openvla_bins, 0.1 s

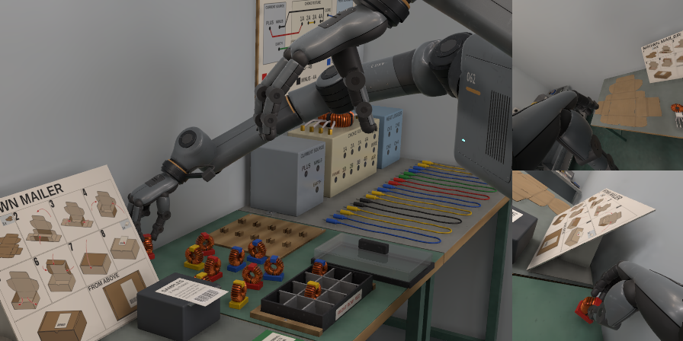R -239 140 1721, -11 97 22, -87 1 -50, 15, tips 17 30 123, 25 62 124, 6 62 124, -13 40 59. L 69 -54 889, -1 96 27, 99 -3 14, 96, tips 17 13 122, 29 -106 123, 6 -107 125, -18 -107 121. Base. Camera 687, 1 -96 -27

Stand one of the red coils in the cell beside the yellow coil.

142 125 120 129 109 123 1 128 128 128 128 128 128 128 128 128 128 128 128 128 128 128 128 128 128 255 128 128 128 128 128 128 128 128 128 128 128 128 128 128 128
